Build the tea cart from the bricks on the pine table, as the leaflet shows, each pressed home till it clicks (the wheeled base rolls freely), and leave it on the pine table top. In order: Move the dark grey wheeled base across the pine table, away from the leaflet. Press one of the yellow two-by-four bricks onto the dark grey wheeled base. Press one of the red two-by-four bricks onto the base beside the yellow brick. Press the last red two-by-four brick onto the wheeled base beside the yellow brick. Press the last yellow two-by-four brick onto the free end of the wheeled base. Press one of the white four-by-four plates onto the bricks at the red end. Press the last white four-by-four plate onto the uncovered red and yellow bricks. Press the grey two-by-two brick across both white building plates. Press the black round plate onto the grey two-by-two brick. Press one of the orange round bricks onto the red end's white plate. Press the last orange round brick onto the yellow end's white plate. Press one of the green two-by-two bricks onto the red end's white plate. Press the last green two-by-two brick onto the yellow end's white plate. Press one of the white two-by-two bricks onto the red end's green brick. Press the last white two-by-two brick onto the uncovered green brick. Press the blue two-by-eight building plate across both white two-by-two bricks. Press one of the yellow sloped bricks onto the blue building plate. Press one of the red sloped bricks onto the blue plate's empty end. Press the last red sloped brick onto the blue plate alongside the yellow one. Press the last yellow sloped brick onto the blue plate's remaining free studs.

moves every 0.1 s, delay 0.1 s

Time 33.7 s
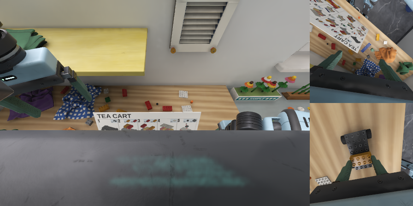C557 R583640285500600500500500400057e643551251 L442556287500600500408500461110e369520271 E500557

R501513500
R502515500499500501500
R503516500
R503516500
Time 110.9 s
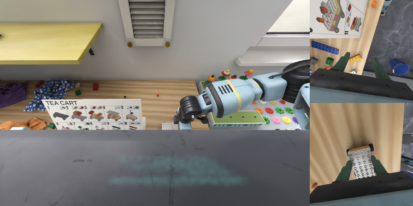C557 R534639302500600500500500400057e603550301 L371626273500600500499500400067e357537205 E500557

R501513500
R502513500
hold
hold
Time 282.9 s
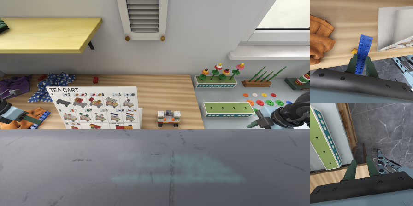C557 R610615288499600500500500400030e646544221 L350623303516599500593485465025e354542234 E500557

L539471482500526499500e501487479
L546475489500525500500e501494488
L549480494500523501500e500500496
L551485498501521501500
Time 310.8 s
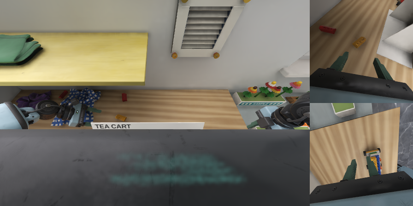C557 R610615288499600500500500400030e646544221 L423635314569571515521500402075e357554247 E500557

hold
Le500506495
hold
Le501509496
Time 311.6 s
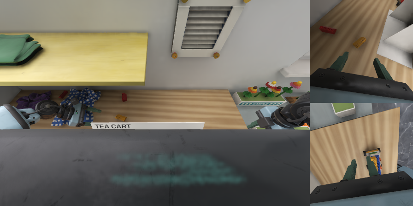C557 R610615288499600500500500400030e646544221 L423635314569571515521500402075e357559244 E500557

L500499501500501500500e502511495
Le502510495
hold
hold
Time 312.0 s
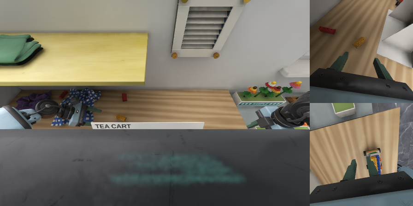C557 R610615288499600500500500400030e646544221 L423635315569571514520500402075e358563242 E500557

hold
hold
L504501507
L508503517
L515506531500499500500
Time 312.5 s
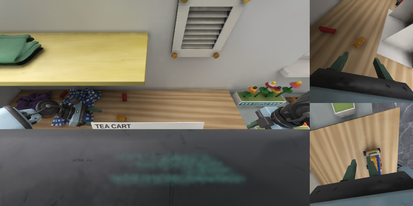C557 R610615288499600500500500400030e646544221 L423635316569571514520500402075e358564243 E500557

L519508543
L523508551
L524508552
L524509553
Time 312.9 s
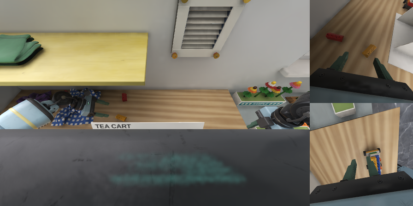C557 R610615288499600500500500400030e646544221 L431638332570570514521500402075e366577255 E500557

L523509552
L523509551
L522508548
L516506536
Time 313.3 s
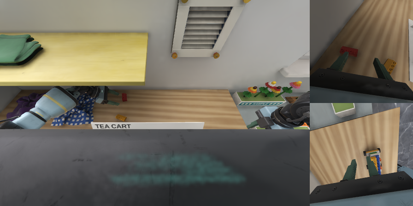C557 R610615288500600500500500400030e646544221 L442642354570570514520499402075e383585274 E500557

L510504523
L504503511501499501500
hold
hold
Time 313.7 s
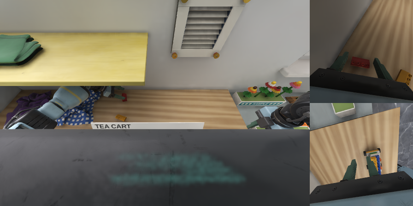C557 R610615288499600500500500400030e646544221 L447644366569571514521500402075e393586284 E500557

hold
hold
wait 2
L501502498
L502506497
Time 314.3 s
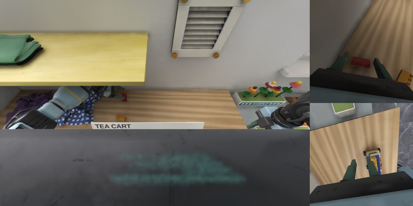C557 R610615288499600500500500400030e646544221 L447644366569571515521500402075e393586284 E500557

L501510497
L501513499
L500514500
L500513500
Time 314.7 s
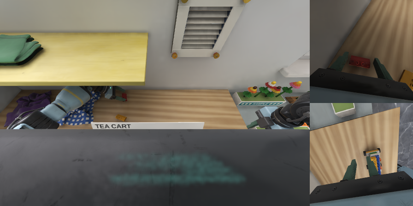C557 R610615288499600500500500400030e646544221 L448649365569571515521500402075e394588283 E500557

L500510500
L500507500
hold
hold
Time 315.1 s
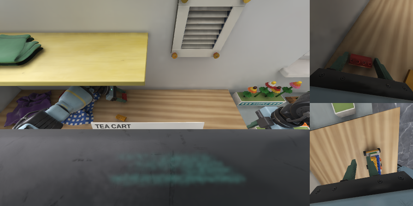C557 R610615288499600500500500400030e646544221 L447652365569571515521500402075e397589284 E500557

L500500500
hold
L500500500500500500468
hold
hold
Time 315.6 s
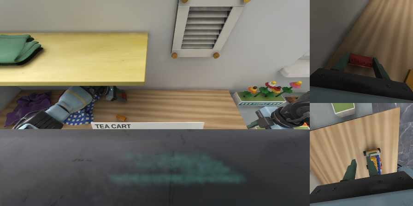C557 R610615288499600500500500400030e646544221 L447652365569571515521500402063e397589284 E500557

hold
L500499499
L502494495
L505489488
L511488472
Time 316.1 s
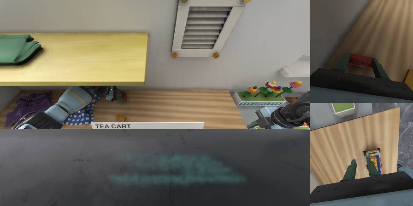C557 R610615288499600500500500400030e646544221 L448651364569571515521500402063e395589283 E500557

L518492456
L523497446
L527499444
L538500453
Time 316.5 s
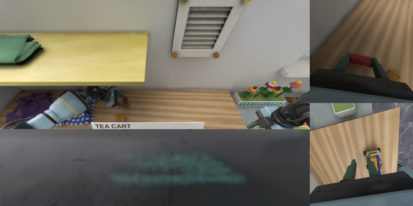C557 R610615288499600500500500400030e646544221 L454648347568571516522501402063e384589271 E500557

L549500467
L558501488
L561501507
L560501518
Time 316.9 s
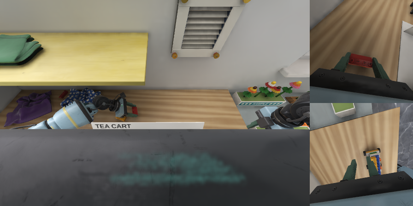C557 R610615288499600500500500400030e646544221 L474648333569571515521500402063e385592269 E500557

L556500520
L542501515
L527501510
L513504505
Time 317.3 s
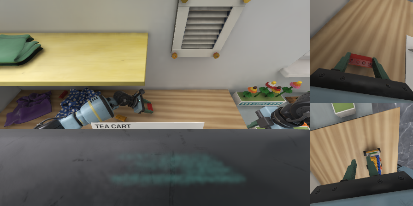C557 R610615288499600500500500400030e646544221 L497649340569571515521500402063e402598279 E500557

L504508502
L500509500500500499500
L499507500
L499504500
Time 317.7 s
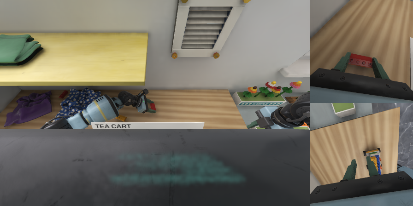C557 R610615288499600500500500400030e646544221 L500651341569571515521500402063e406599281 E500557

hold
hold
L500502500
hold
L500503500
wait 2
L500500500
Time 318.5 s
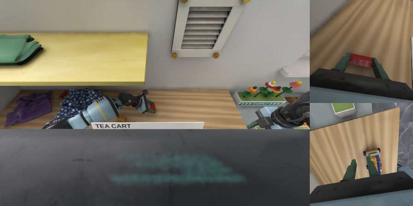C557 R610615288499600500500500400030e646544221 L500652342569570515521500402063e407599281 E500557

hold
hold
hold
R500500500500500500483 L500500500500500500513
hold
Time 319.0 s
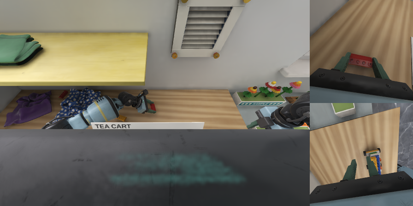C557 R610615288499600500500500400030e646544221 L500652341569570515521500402063e407599280 E500557

hold
hold
R497501501500502500500 L500497500
R490503504500506500500 L500490500
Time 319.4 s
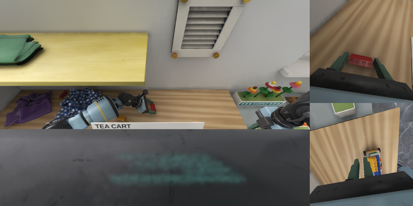C557 R610615288499600500500500400013e646544221 L500652341569570515521500402076e407599280 E500557

R479506510500510500500 L493480497500499501500
R463510517500514500500 L477470491499497503500
R451513522500517500500 L460468486498493505500
R446514524500518500500 L447477482497489508500
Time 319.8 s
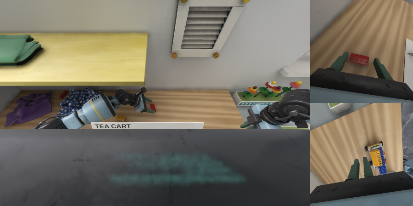C557 R604617291499600500489500401013e646543232 L498646340568571516522500402076e400596280 E500557

R445514525500518500500 L440487478496486510500
R444515525500518500500e475502571 L437492477496485510500
R445515526500518500500 L436494477495484510500
R445514526500518500500 L436495476494484510500
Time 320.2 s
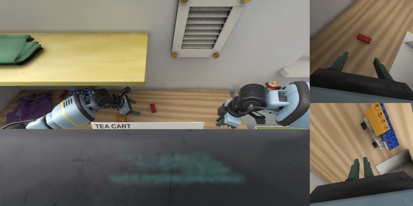C557 R577624303500600500461500408013e639545263 L471637331553581524541500409076e381588269 E500557

R444515525500518500500 L437494474493485510500
R445515525501518500500e455513549 L439494471493485510500
R445515525501518500500e453513543 L441494467492485509500
R445515525501518501500e451515538 L444493461492485509500
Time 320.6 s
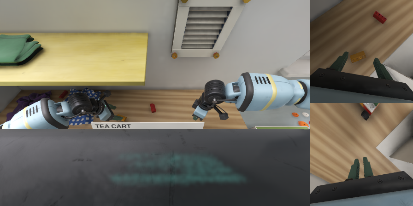C557 R554630314500600500438500422013e621550288 L444635320534590527562500421076e366575256 E500557

R445515525500518501500 L448493457491485508500
R445515526500518500500 L450493454491485508500
R445514526501518500500 L451493454491485507500
R445515525501518500500 L451494452490485507500
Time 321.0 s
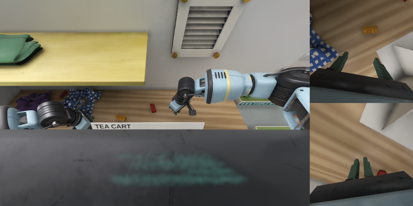C557 R533636323500600499421500438013e599556302 L424632304519596522576500435076e356555241 E500557

R445515525501517500500 L452493452489484506500
R447515525500517500500 L454493454489484505500
R454513522500517500500 L460494459490486505500e505456478
R467509516501514500500 L471495470491488504500
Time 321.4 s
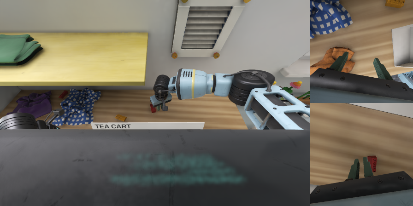C557 R506643335500600499407500464013e574564308 L400628282505599509590500457076e354530229 E500557

R481505510501510500500 L483497482494491502500
R493503505 L492499492496496501500
hold
R501500501501500501500
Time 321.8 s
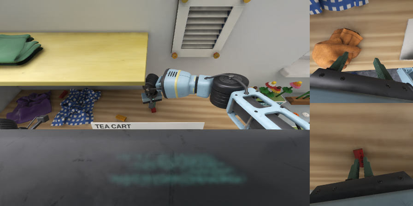C557 R496646340500600499402500479013e562567308 L391627273500600500595500469076e356522225 E500557

hold
R501500500500500500500
L500500500
R500500500
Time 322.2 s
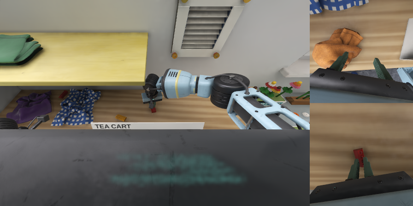C557 R496646340500600500402500479013e562567308 L391627273500600500595500469076e356522225 E500557

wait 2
R498503501
R497507503
R498507502
R499505501501500500500
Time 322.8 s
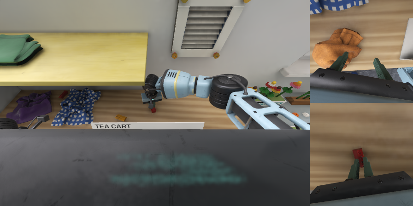C557 R496647340500600500402500479013e561568307 L391627273500600500595500469076e356522225 E500557

R500506500
R500507500
hold
R500501500
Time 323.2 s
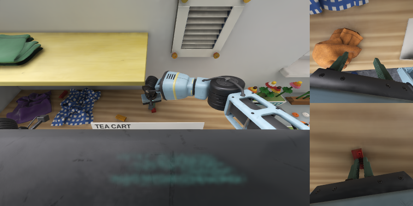C557 R496650341500600501402500479013e560569307 L391627273500600500595500469076e356522225 E500557

hold
hold
R500501500500500500487
hold
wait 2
